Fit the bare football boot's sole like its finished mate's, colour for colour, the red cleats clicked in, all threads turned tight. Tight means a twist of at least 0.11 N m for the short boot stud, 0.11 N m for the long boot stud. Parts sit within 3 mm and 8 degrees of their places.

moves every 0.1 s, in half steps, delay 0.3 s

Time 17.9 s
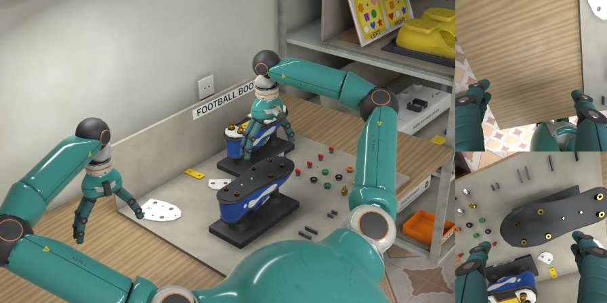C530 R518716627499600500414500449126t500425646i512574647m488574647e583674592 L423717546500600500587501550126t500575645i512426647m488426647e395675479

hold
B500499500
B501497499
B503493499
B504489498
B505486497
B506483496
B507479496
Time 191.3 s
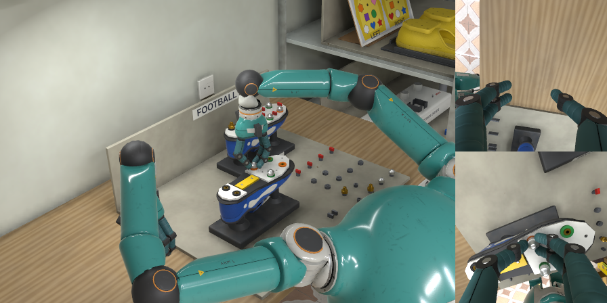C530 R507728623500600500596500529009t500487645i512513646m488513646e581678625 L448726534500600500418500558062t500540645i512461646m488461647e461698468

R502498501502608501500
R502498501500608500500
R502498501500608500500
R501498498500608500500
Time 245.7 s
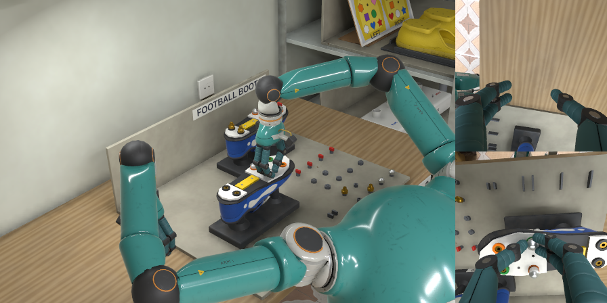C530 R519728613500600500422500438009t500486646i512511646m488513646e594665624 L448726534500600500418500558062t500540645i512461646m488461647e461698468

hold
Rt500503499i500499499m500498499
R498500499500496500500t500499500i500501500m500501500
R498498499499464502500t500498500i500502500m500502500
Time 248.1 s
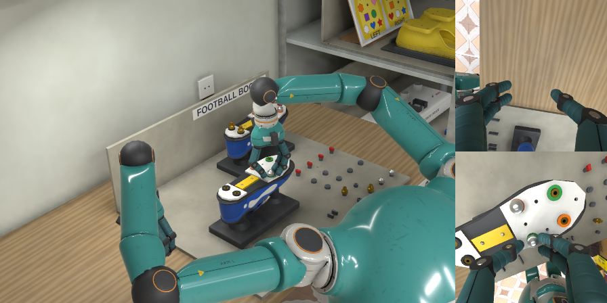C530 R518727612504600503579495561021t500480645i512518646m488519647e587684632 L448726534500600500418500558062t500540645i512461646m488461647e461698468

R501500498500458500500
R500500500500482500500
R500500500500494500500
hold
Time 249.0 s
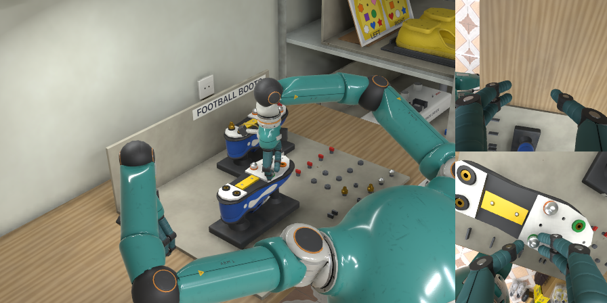C530 R519727612501600505525495597021t500480645i512518646m488519647e588683633 L448726534500600500418500558062t500540645i512461646m488461647e461698468

Rt500505500i500502500m500495500
R498500499500502500500t500501500i500499500m500499500
Rt500508496i500492498m500493497
R500500500t500513493i500487496m500488494
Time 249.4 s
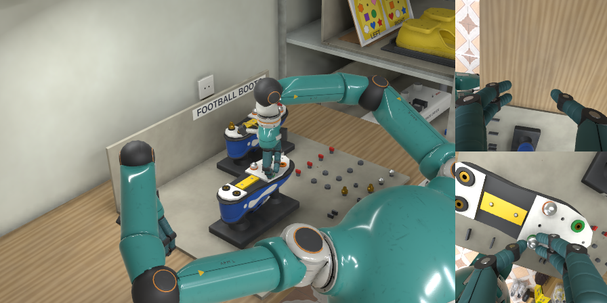C530 R519727612501600505526495596012t500486646i512516647m488513647e588683633 L448726534500600500418500558062t500540645i512461646m488461647e461698468

R500500500500502500500t500512494i500490496m500489495
R500500500500508500500t500513494i500490496m500489495
R497500500500542500500
R497498500500578500500
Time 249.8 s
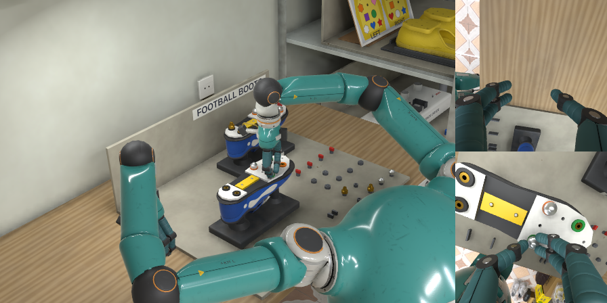C530 R519727612501600505527495596008t500488645i512515646m488512647e588683633 L448726534500600500418500558062t500540645i512461646m488461647e461698468

R497498500500596500500e500482490
R497500500500600500500
R497500500500600500500
R497498500502600501500
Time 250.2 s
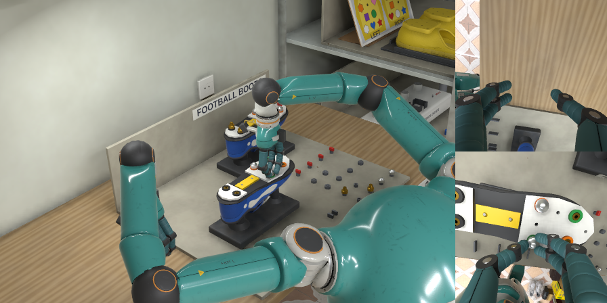C530 R518727612503600504555495584008t500488645i512514646m488512646e588682632 L448726534500600500418500558062t500540645i512461646m488461647e461698468

R499498502502600501500
R499500502500598500500t500514493i500488495m500488495e506482492
R499500502500598500500t500513494i500489496m500490496
R499498502502594501500t500512494i500490496m500491496
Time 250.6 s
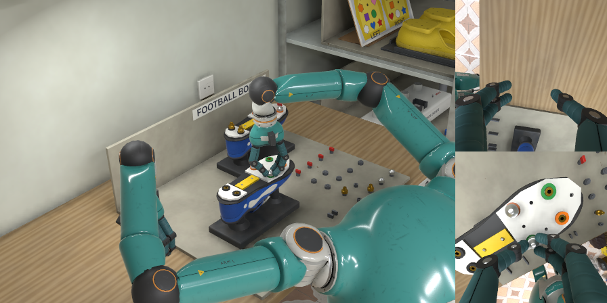C530 R518728613505600501599495515008t500488645i512514646m488511646e588678630 L448726534500600500418500558062t500540645i512461646m488461647e461698468

R500498500502570501500t500514493i500488496m500490496
R498500499499542502500t500516492i500486495m500488495
Rt500518490i500485494m500487494
R500498497500504500500
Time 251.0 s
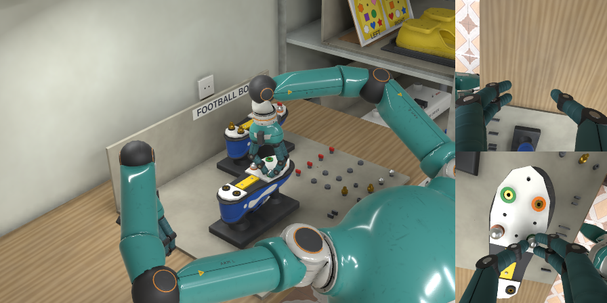C530 R518728613504600498588495453007t500488645i512514646m488511646e589676629 L448726534500600500418500558062t500540645i512461646m488461647e461698468

Rt500519491i500484494m500489496
R500500497i500483493m500491497
Rt500515493m500496499
Rt500507497i500487494
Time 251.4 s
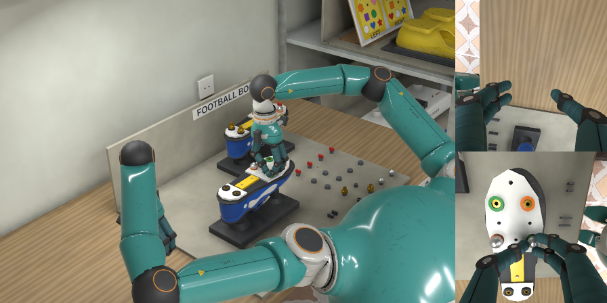C530 R518727613503600497578496437004t500489644i512514646m488506644e589675628 L448726534500600500418500558062t500540645i512461646m488461647e461698468

Rt500503499i500490496m500502500
Rt500500501i500493498m500504502
Rt500501500i500497499m500501501
R500506497500496500500t500501499i500501500m500499499
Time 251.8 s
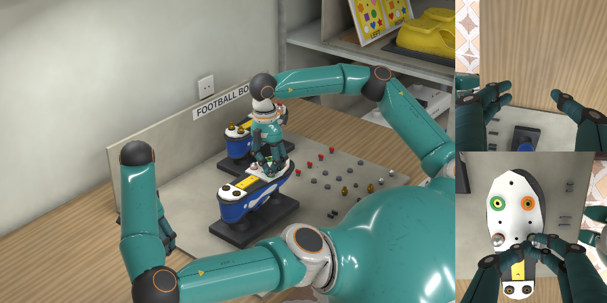C530 R517727613503600497577496437000t500493643i512514646m488503643e589675628 L448726534500600500418500558062t500540645i512461646m488461647e461698468

R501508498500488500500t500500499i500502500m500499499
R501508498498478499500t500498499i500503500m500502499
R501506498498454499500t500497500i500504500m500504500
R501506496500426500500t500493502i500506501m500510502
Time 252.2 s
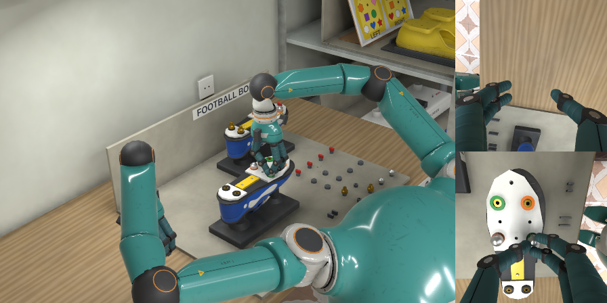C530 R517727613503600498580496440001t500491643i512515646m488503643e589675628 L448726534500600500418500558062t500540645i512461646m488461647e461698468

R502504497500408500500t500491503i500506501m500511503
R503502500501404498500t500490503i500503501m500509503e496512505
R503502500501404498500t500495501i500498500m500506502
R501502498500404500500t500499500
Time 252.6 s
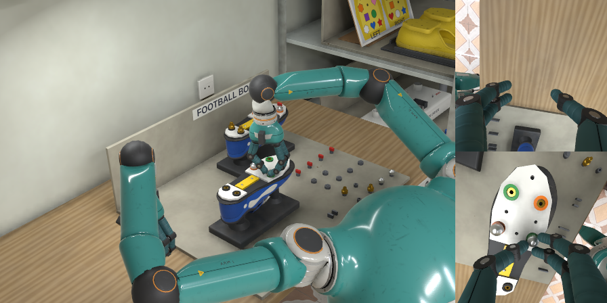C530 R518727612504600499599496484014t500484644i512520647m488512644e588678630 L448726534500600500418500558062t500540645i512461646m488461647e461698468

R501502498498404499500m500502501
R503500500498404499500
R501500498500404500500m500501500e502510507
R503498500500404500500
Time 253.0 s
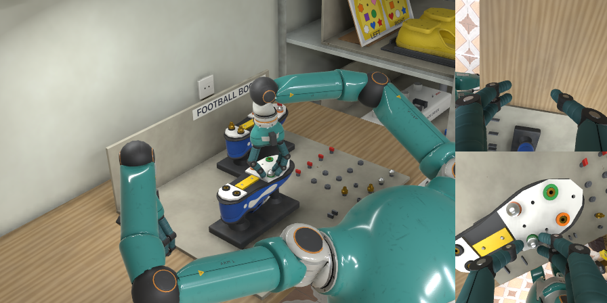C530 R518728612504600502585495553021t500480645i512519647m488517646e587681631 L448726534500600500418500558062t500540645i512461646m488461647e461698468

R503500500500406500500
R502500501500406500500
R502500501500426500500
R503500500498456499500
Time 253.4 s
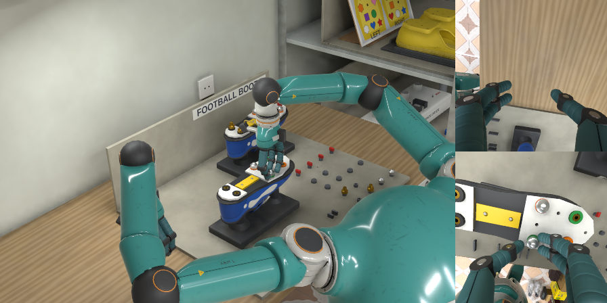C530 R519727612501600504529496596021t500480645i512519647m488518647e588683633 L448726534500600500418500558062t500540645i512461646m488461647e461698468

R501500498500480500500
hold
hold
Rt500501500i500498500m500499500
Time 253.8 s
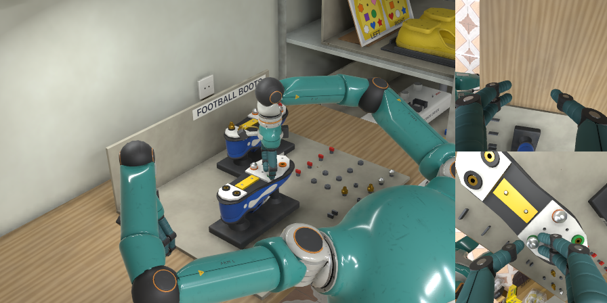C530 R519727612499600504491496599021t500480645i512519647m488518646e588685634 L448726534500600500418500558062t500540645i512461646m488461647e461698468

Rt500504500i500495500m500495500
Rt500504500i500495500
R500500500500502500500t500504500i500495500m500495500
Rt500504500i500499500m500499500
Rt500504501
Rt500499500i500498499m500499499
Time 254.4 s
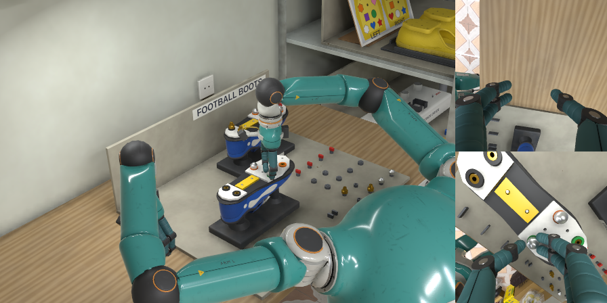C530 R519728612499600505491495599014t500484645i512515647m488515647e589685634 L448726534500600500418500558062t500540645i512461646m488461647e461698468

R500500500500502500500t500507497i500491497m500492497
Rt500514493i500485495m500486495
R500500497500506500500t500520490i500482493m500483493
R500500497500526500500i500484493
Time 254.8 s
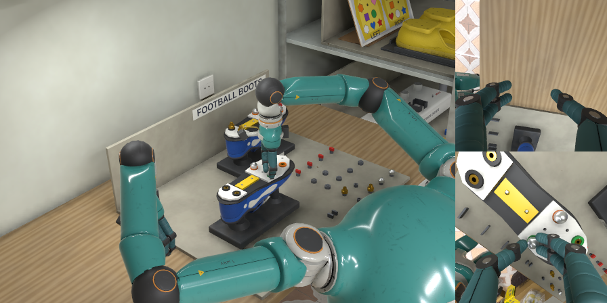C530 R519728612499600505492495600011t500486645i512514647m488514646e588685634 L448726534500600500418500558062t500540645i512461646m488461647e461698468

R500500497500546500500i500484493e496486492
R498500499500556500500
R498500499500556500500
R500500497500546500500
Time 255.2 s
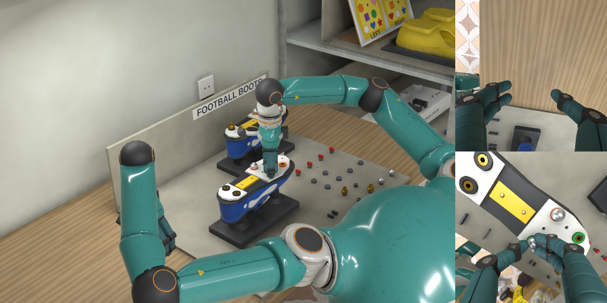C530 R519728612500600505506495600007t500488645i512512647m488512646e588685634 L448726534500600500418500558062t500540645i512461646m488461647e461698468

R500500497500532500500
R500500497500516500500
hold
hold
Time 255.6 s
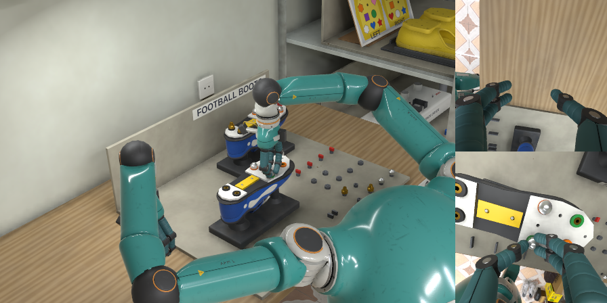C530 R518728612502600504544495590007t500488644i512512647m488512646e588683632 L448726534500600500418500558062t500540645i512461646m488461647e461698468

R501498496500530500500
R501496496499558502500
R501498496499554502500
R501498496500536500500
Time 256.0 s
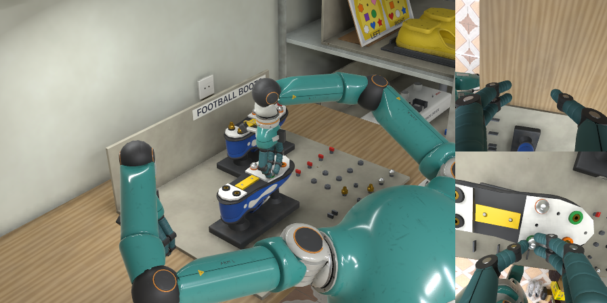C530 R518728612502600504553495584007t500488644i512512647m488512646e588682632 L448726534500600500418500558062t500540645i512461646m488461647e461698468

R501498496498518499500
hold
hold
R502496494500530500500
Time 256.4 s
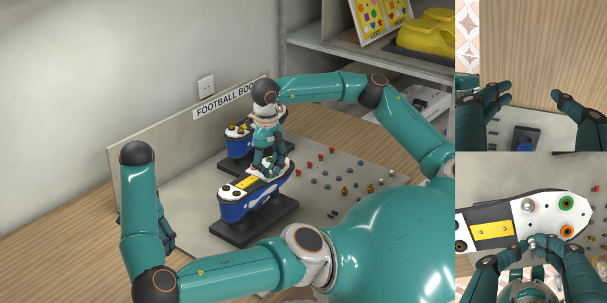C530 R518728612503600503576495565007t500488644i512513647m488511646e588681631 L448726534500600500418500558062t500540645i512461646m488461647e461698468

R500494493500558500500e502482491
R500494493500552500500
R500496493500534500500
R500496493500518500500i500482492m500487495
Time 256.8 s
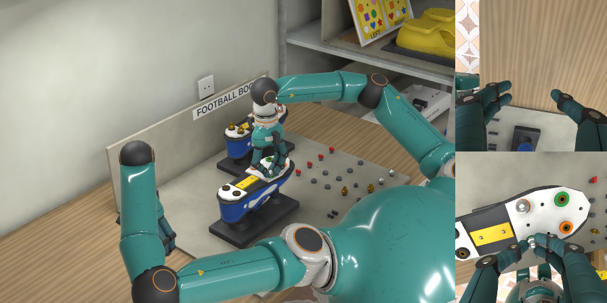C530 R518728612504600502585495553007t500488645i512513647m488511646e588681631 L448726535501600500418500558062t500540645i512461646m488461647e461698468

hold
hold
R502496491499496502500t500514493i500486494m500491496
R502496491499494502500t500505498i500495498m500497499
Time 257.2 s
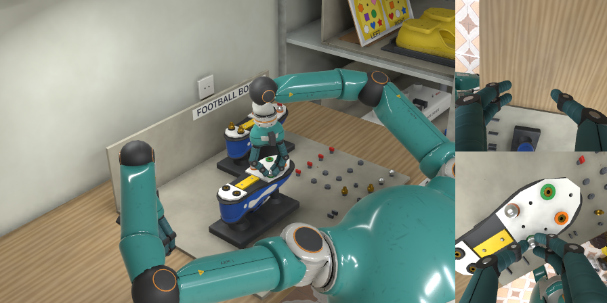C530 R518727613505600502595495532006t500488645i512513647m488510646e588679630 L448726535500600500418500558062t500540645i512461646m488461647e461698468

R502496491500486500500t500499500i500501500m500501500
R500496493498474499500t500498500i500502500m500502500
R502498494498446499500t500497500i500502500m500504500
R503502500500418500500t500496500i500502499m500505500
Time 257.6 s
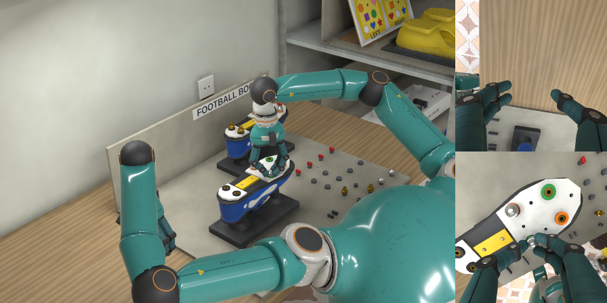C530 R518727612504600502594496534008t500487645i512514647m488510646e588679630 L448726535500600500418500558062t500540645i512461646m488461647e461698468

R503502502500404500500
R502502504500402500500
R500502503500402500500i500501500
R500502503500402500500t500499500m500502500e502510507
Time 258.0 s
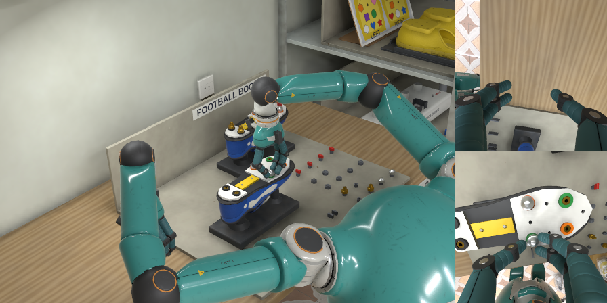C530 R519727612503600504561496579016t500483645i512518647m488515646e588682632 L448726534500600500418500558062t500540645i512461646m488461647e461698468

R502502501498404499500m500502501
R502500501498408499500t500498501i500499500m500502501
R502498501500434500500
R502500501500464500500m500501500e504494501
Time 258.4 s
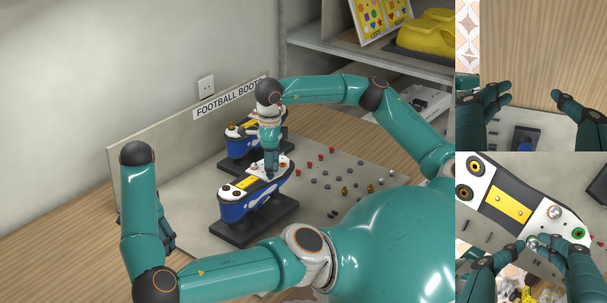C530 R519728612500600504493496600019t500482645i512519647m488517646e589685634 L448726534500600500418500558062t500540645i512461646m488461647e461698468

R501500498500484500500
hold
hold
hold
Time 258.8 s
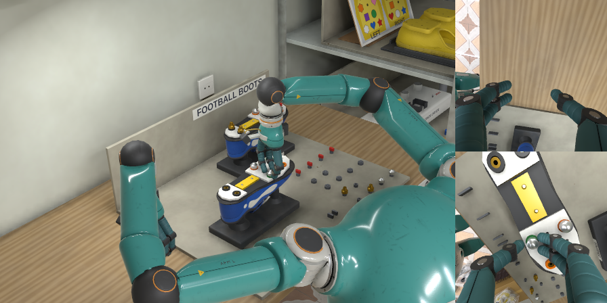C530 R519727612498600504460496592020t500480646i512518647m488518647e589685634 L448726534500600500418500558062t500540645i512461646m488461647e461698468

Rt500506500i500495500m500495500
R503500500500502500500
Rt500506500i500494500m500495500
R500500500500502500500t500506500i500499500m500495500
Rt500501500i500498499m500499500
Rt500508496i500492497m500494498
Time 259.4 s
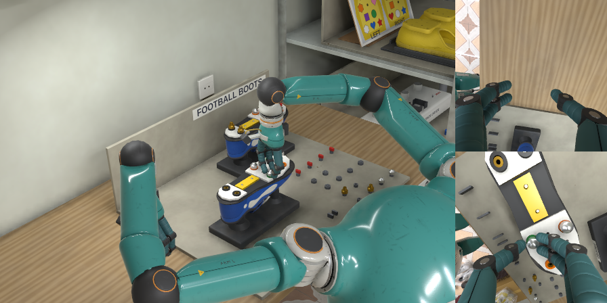C530 R519727612498600504460496592014t500484646i512516647m488515647e590685634 L448726534500600500418500558062t500540645i512461646m488461647e461698468

R500502500500502500500t500514493i500486495m500489495
Rt500515493i500486495m500488495
hold
R500500500500506500500
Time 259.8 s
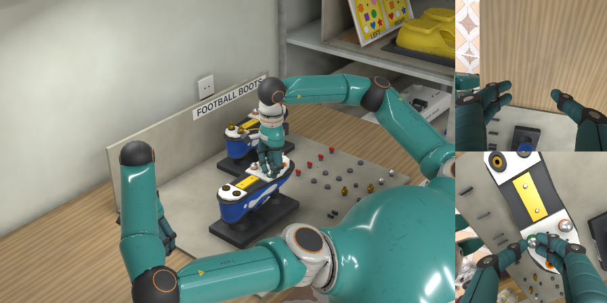C530 R519727612498600504461496592009t500487646i512515647m488513647e590685634 L448726534500600500418500558062t500540645i512461646m488461647e461698468

R501500498500526500500i500487495
R501500498500546500500
R500500497500556500500
R500500497500556500500t500516492i500485494m500489496
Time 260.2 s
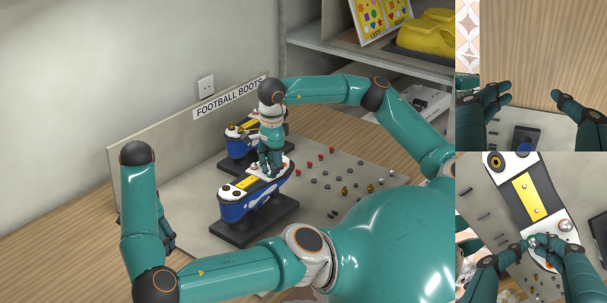C530 R519728612498600504466496594008t500488645i512514647m488512646e590685634 L448726534500600500418500558062t500540645i512461646m488461647e461698468

R501500498500544500500t500518491i500483493m500487495
R501500498500532500500t500520490i500481492m500486494
R501500498500518500500
hold
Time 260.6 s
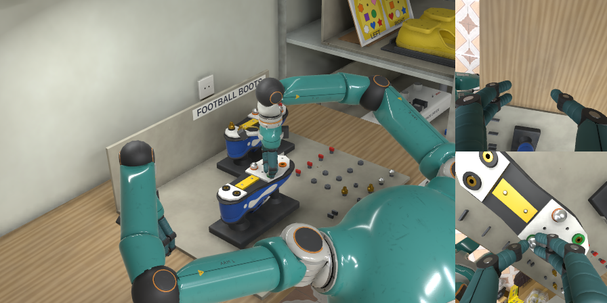C530 R519728612500600504505496600007t500489645i512514647m488511646e589683633 L448726534500600500418500558062t500540645i512461646m488461647e461698468

hold
R501498498500530500500e502486494
R502498497500558500500
R502498497500554500500
